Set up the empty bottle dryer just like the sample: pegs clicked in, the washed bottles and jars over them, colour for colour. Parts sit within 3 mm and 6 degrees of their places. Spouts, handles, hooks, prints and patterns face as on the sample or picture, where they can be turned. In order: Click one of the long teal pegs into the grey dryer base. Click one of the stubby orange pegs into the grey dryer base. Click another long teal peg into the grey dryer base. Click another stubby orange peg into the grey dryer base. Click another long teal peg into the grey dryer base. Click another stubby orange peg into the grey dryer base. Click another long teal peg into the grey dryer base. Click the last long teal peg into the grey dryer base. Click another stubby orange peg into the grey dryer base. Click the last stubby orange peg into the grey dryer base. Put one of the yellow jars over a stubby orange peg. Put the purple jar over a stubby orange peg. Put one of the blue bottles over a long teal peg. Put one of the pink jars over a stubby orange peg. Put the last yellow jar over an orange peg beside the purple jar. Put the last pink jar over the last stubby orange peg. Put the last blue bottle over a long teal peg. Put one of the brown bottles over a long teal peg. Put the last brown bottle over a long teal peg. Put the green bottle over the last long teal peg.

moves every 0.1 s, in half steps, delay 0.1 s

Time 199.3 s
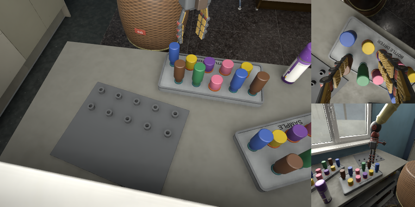C559 R521627401500600499592501539070e495480468

R486486535
R494492519
hold
hold
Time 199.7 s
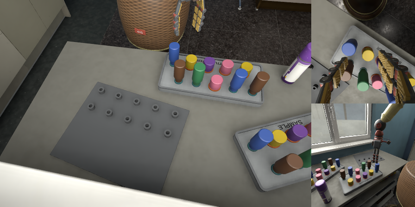C559 R519625405500600500592500539070e494479472

hold
hold
hold
hold
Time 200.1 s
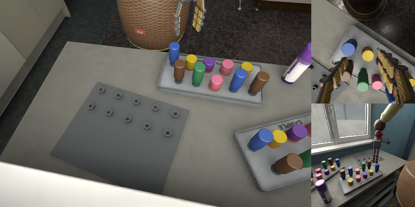C559 R519625405500600500592500539070e494479472

hold
hold
hold
hold
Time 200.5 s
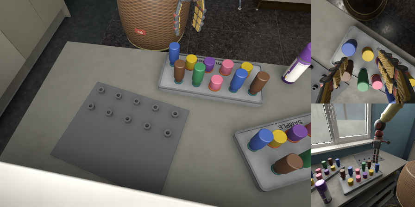C559 R520625405500600500592500539070e494479472

hold
hold
hold
hold
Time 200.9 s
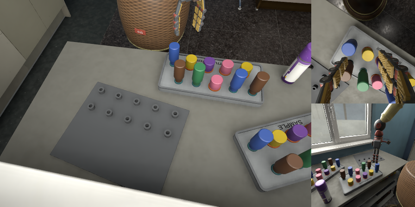C559 R520625405500600500592500539070e494479472

done
